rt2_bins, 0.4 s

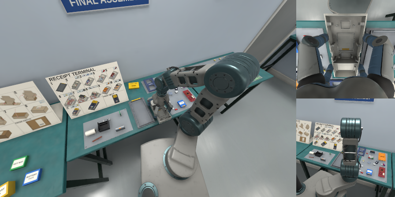R 394 57 43, 0 0 -100, 43 90 0, 127, tips 0 -73 158, 73 0 158, 0 73 158, -73 0 158. Base. Camera 14 159 676, 59 -4 -81, -6 -100 0

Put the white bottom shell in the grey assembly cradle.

0 128 191 140 128 128 128 76 128 128 128 128 128 128 128 128 128 128 128 128 128 128 128
